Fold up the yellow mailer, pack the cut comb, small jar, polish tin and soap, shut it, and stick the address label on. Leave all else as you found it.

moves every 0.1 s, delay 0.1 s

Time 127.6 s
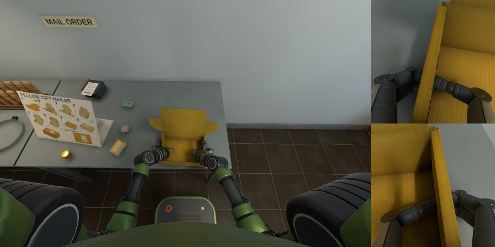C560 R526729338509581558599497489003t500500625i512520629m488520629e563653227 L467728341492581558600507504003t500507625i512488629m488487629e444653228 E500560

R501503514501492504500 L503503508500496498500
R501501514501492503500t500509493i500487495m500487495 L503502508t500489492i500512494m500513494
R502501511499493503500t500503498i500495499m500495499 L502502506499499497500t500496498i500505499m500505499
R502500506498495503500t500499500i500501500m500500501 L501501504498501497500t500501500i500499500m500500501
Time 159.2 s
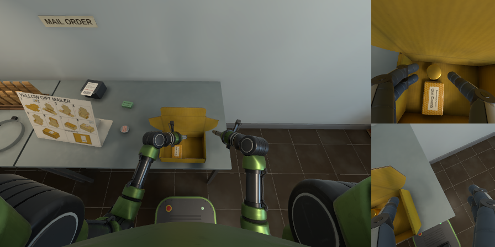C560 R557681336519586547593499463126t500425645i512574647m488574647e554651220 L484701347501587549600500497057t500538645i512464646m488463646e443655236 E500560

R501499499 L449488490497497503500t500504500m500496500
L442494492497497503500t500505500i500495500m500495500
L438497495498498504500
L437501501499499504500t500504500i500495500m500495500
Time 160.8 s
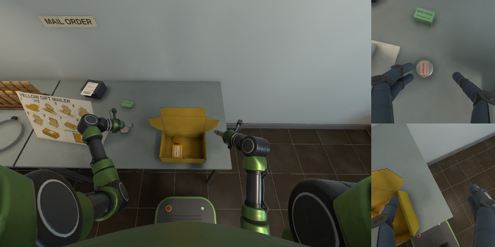C560 R557681336520586547593498463126t500425645i512574647m488574647e554651219 L410704367500587549600501499074t500546645i512455646m488456646e436653264 E500560

hold
L499499500
hold
hold
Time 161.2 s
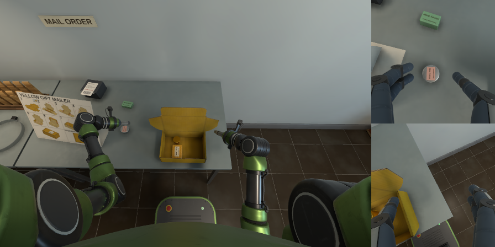C560 R557681336520586547593498463126t500425645i512574647m488574647e554651219 L406704369500587550600500500074t500546645i512455646m488456646e433652268 E500560

hold
hold
L502499499
hold
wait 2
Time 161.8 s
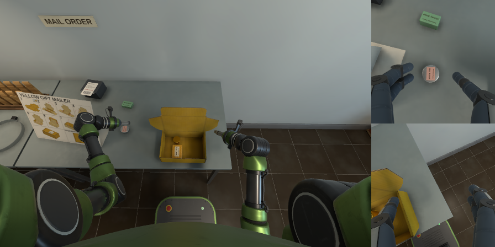C560 R557681336520586547593498463126t500425645i512574647m488574647e554651219 L406704369500587550600500500074t500546645i512455646m488456646e433652267 E500560

L500509500t500499500i500501500
L499519500m500501500
L498532501t500496500i500503500m500504500
L497538501i500503500
L498538500t500497500i500503500
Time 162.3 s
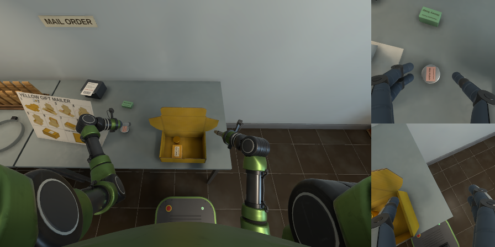C560 R557681336520586547593498463126t500425645i512574647m488574647e554651219 L406711370500587550600500500070t500544645i512457646m488457646e432651269 E500560

L499534499t500492499i500507500m500506500
L500526499t500497500i500502500m500502500
L500519499t500501500m500500501
L501510499m500498500
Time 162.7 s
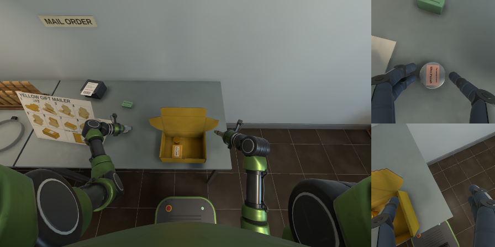C560 R557681336520586547593498463126t500425645i512574647m488574647e554651219 L405723370500587550600500500060t500538645i512461646m488461646e431650271 E500560

Lt500502500
hold
Lt500496500i500504500m500504500
Lt500488500i500512500m500512500
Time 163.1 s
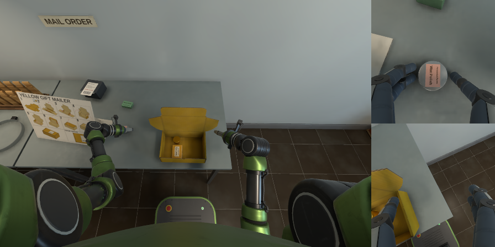C560 R557681336520586547593498463126t500425645i512574647m488574647e554651219 L405725370500587550600500500063t500540645i512461646m488460647e430650272 E500560

Lt500488500i500512500m500512500
Lt500496500i500502500m500503500
Lt500497499i500501499m500502499
Lt500492498i500505499m500506499
Lt500487497i500509498m500510498
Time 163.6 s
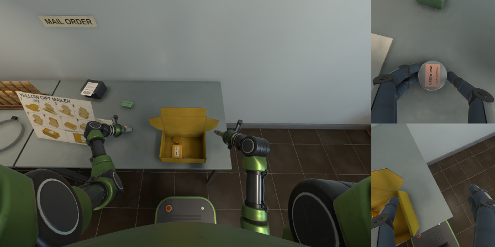C560 R557681336520586547593498463126t500425645i512574647m488574647e554651219 L405725370500587550600500500048t500533645i512468646m488467647e431650272 E500560

Lt500489497
Lt500488497i500510498m500512498
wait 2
L500493499m500512498
L500486499
L503476496500500499500
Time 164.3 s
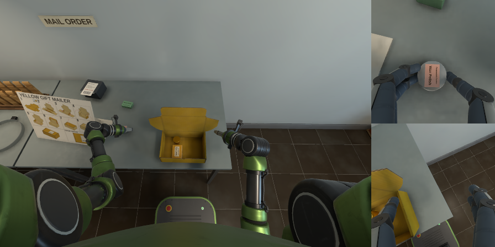C560 R557681336520586547593498463126t500425645i512574647m488574647e554651219 L405725370500587550600500500046t500531645i512469646m488467646e431650271 E500560

L507470492499499498500
L516469483498498496500
L526472474497498495500
L538476467496497494500
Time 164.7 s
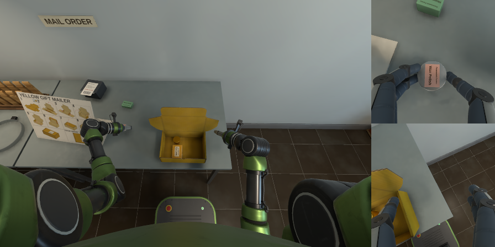C560 R557681336520586547593498463126t500425645i512574647m488574647e554651219 L407716367501587549600498502046t500531645i512469646m488467646e433652267 E500560

L547478464495497494500
L554479465495497495500
L557478468495498496500
L559477471495498497500
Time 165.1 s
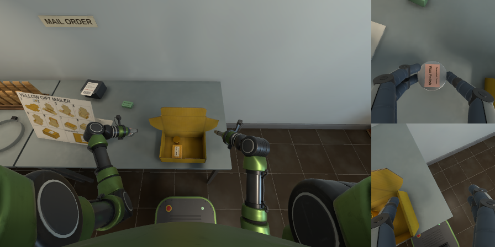C560 R557681336520586547593498463126t500425645i512574647m488574647e554651220 L425707354506590543599491506046t500531645i512469646m488467646e444655250 E500560

L560476474496499498500
L560476477497499499500
L560476479498499500500
L561477482
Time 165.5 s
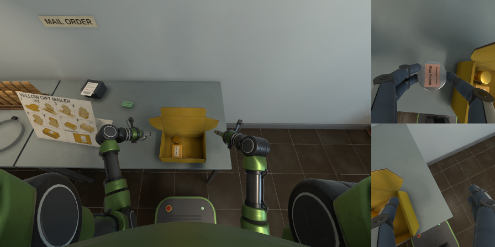C560 R557681336520586547593498463126t500425645i512574647m488574647e554651220 L443700347506592539599490508046t500531645i512469646m488467646e448655241 E500560

L562479484500500501500
L563482488501501501500
L564486491502502501500
L566491495504503501500
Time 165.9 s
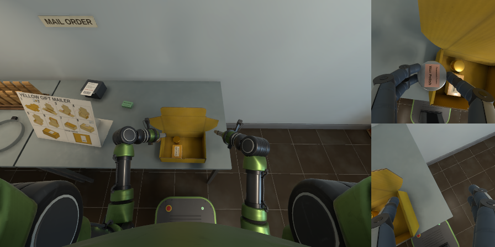C560 R557681336520586547593498463126t500425645i512574647m488574647e554651220 L464693341504592538599492509046t500531645i512469646m488467646e446654233 E500560

L567496499505504502500
L567503503506505502500
L564509507506505503500
L558513510506505503500
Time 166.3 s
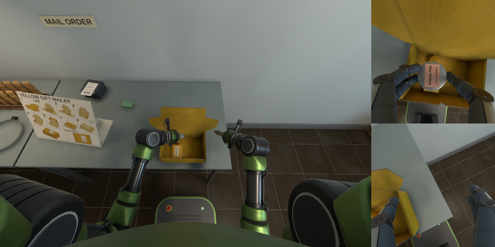C560 R557681336520586547593498463126t500425645i512574647m488574647e554651220 L488691341503590543600494505046t500531645i512469646m488467646e442655235 E500560

L550515511506506504500
L538513509505505503500
L525510506503504502500
L513505503502502501500
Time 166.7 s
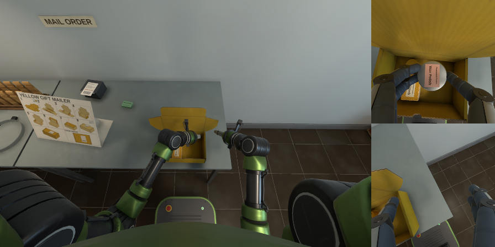C560 R557681336520586547593498463126t500425645i512574647m488574647e554651220 L507696344502587549600499498046t500531645i512469646m488467646e445655244 E500560

hold
R499499499
hold
hold
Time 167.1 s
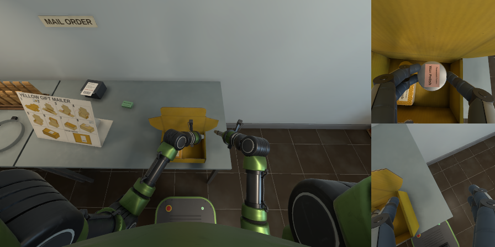C560 R557681336520586547593498463126t500425645i512574647m488574647e554651220 L509697345502587550600500496046t500531645i512469646m488467646e445655245 E500560

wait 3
L499500499
hold
hold
L499512499
L499526500500499500500
L499541502
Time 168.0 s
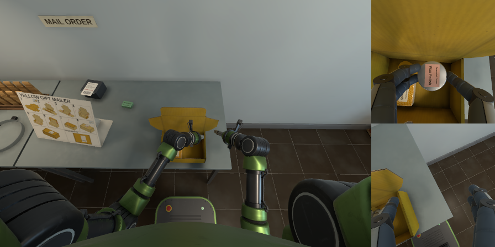C560 R557681336520586547593498463126t500425645i512574647m488574647e554651220 L509699345502587550600500497046t500531645i512469646m488467646e445655245 E500560

L500549503
L500550503
L500544502
L499533500
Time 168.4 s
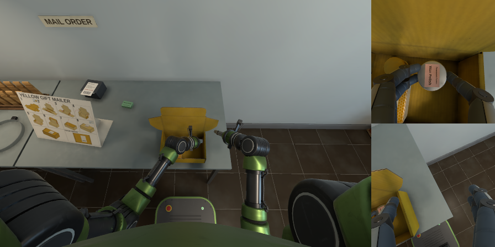C560 R557681336520586547593498463126t500425645i512574647m488574647e554651220 L509718347501587550600500497046t500531645i512469646m488467646e446655247 E500560

L499523499t500491499i500508499m500509499
L499512498t500497500i500503500m500503500
Lt500501500i500499500m500499500
L500501499t500502500i500497500m500497500
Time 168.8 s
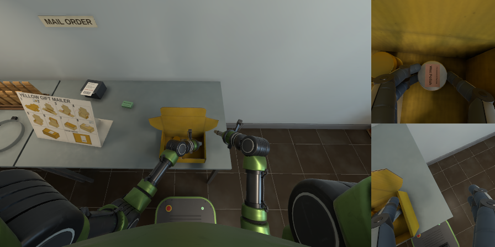C560 R557681336520586547593498463126t500425645i512574647m488574647e554651220 L509724347501587550600500497048t500533645i512469646m488467647e447655248 E500560

Lt500503500i500496500m500496500
Lt500504500i500496500m500495500
Lt500505500i500495500m500494500
Lt500504500m500494500
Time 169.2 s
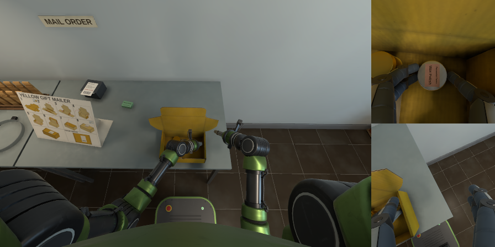C560 R557681336520586547593498463126t500425645i512574647m488574647e554651220 L509724347501587550600500497054t500536645i512465646m488464647e447655248 E500560

hold
hold
Lt500501500
hold
hold
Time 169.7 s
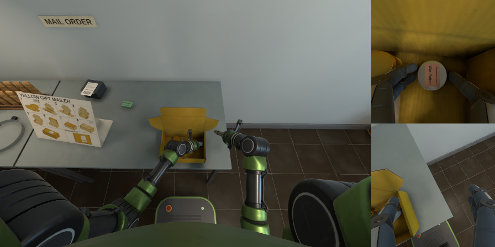C560 R557681336520586547593498463126t500425645i512574647m488574647e554651220 L509724347501587550600500497061t500539645i512462646m488460647e447655248 E500560

L500492499
L500483499
L500468498m500500499
L499455497t500502500i500497500m500501500
L497444496500499499500
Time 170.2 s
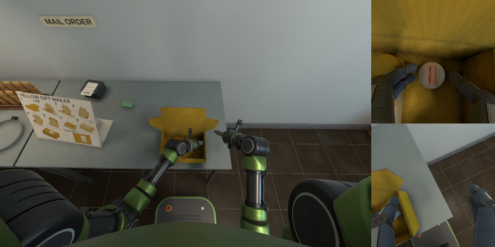C560 R557681336520586547593498463126t500425645i512574647m488574647e554651220 L509719347501587550600500497062t500539645i512462646m488459647e446655247 E500560

L495439496500498498500i500498500
L490439496501496497500
L485441496501495496500
L478442497502493494500
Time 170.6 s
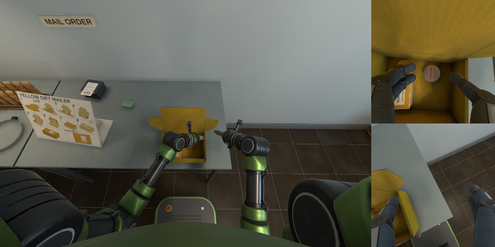C560 R557681336520586547593498463126t500425645i512574647m488574647e554651220 L507697345502586550600497500064t500541645i512460646m488460647e444655243 E500560

L474442498503492493500
L470442498504491493500
L467442498505491493500
L464442498506490494500
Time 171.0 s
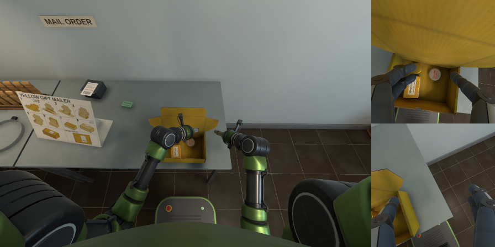C560 R557681336520586547593498463126t500425645i512574647m488574647e554651220 L498676345505584554599489509064t500541645i512460646m488460647e442655238 E500560

L462444499506490495500
L460447502506489496500
L457452504506489497500
L453458508506488498500
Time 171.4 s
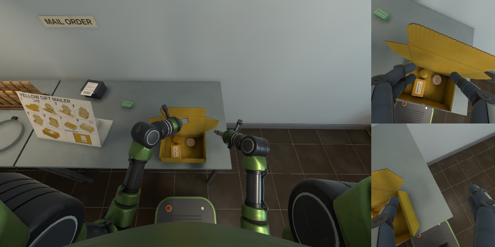C560 R557681336520586547593498463126t500425645i512574647m488574647e554651220 L486659345504581559597482519064t500541645i512460646m488460647e442655235 E500560

L449465512505487499500
L446474518503485500500
L445484523501485501500
L444496528498485501500
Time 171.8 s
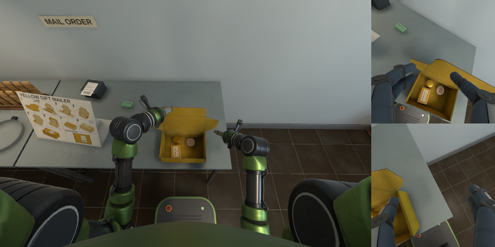C560 R557681336520586547593498463126t500425645i512574647m488574647e554651220 L469646349496577564592478532064t500541645i512460646m488460647e445655237 E500560

L444507531496486501500
L446516532493487501500
L447523532491487500500
L448529531489488499500
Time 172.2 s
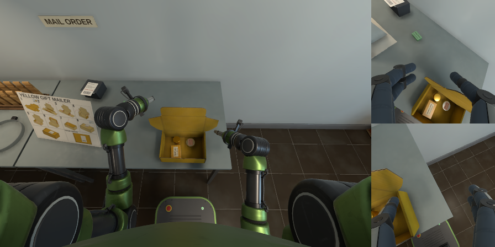C560 R557681336520586547593498463126t500425645i512574647m488574647e554651220 L449647360485580559586480548064t500541645i512460646m488460647e446655248 E500560

L449533530487488498500
L450536528486489496500
L451539525485489495500
L451541521483489494500
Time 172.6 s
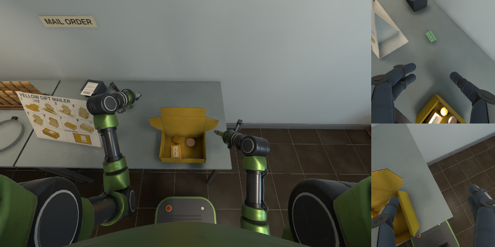C560 R557681336520586547593498463126t500425645i512574647m488574647e554651220 L431659371480588543577487562064t500541645i512460646m488460647e443654261 E500560

L452543517482489493500
L454543513481489491500
L457541509481490490500
L466534504484492491500
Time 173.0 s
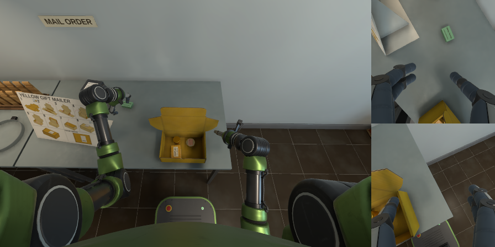C560 R557681336520586547593498463126t500425645i512574647m488574647e554651219 L413676377486597518566496575064t500541645i512460646m488460647e434649278 E500560

L476524501488494494500
L487513499493496497500
hold
hold
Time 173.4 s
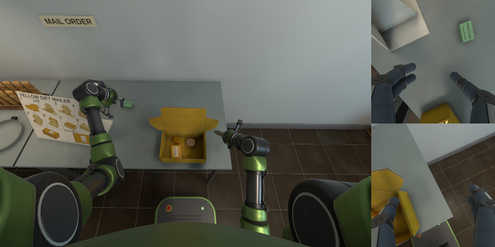C560 R557681336520586547593498463126t500425645i512574647m488574647e554651219 L405684378492600503561502579064t500541645i512460646m488460647e431646283 E500560

hold
hold
hold
hold
hold
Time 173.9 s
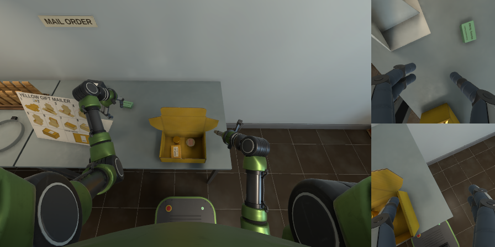C560 R557681336520586547593498463126t500425645i512574647m488574647e554651219 L404685378492600503561503580064t500541645i512460646m488460647e430646284 E500560

L501499499
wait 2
B502499495
B506497482
B513494465
R502501501500500500500 L503500501500500500500 B518491449
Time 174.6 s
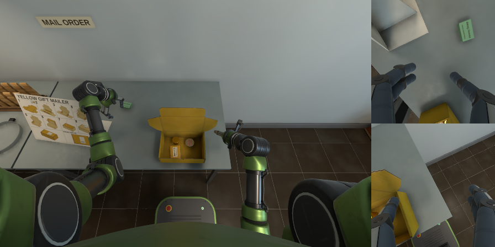C560 R558681336520586547593498463126t500425645i512574647m488574647e555651220 L405684378492600503561502580064t500541645i512460646m488460647e431646285 E500560

B522488439
L503500502 B523488436
R502500499 B521489442
B517491453
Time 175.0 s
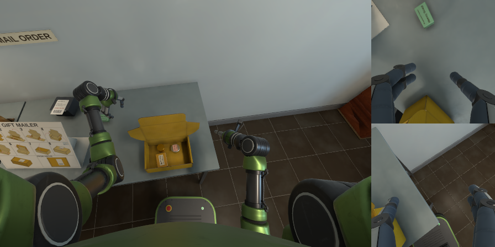C560 R557681336521586547593498463126t500425645i512574647m488574647e554651219 L405685378492600503561502580064t500541645i512460646m488460647e431646284 E500560

B511494469
B504498486
hold
hold
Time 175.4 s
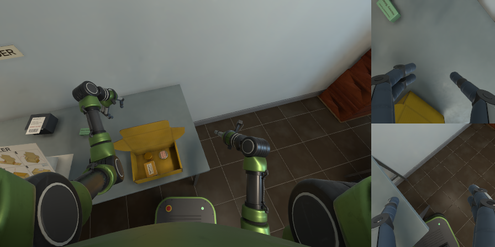C560 R557681335520586547593498463126t500425645i512574647m488574647e553651217 L404684377492600503560503580064t500541645i512460646m488460647e429646282 E500560

hold
hold
hold
hold
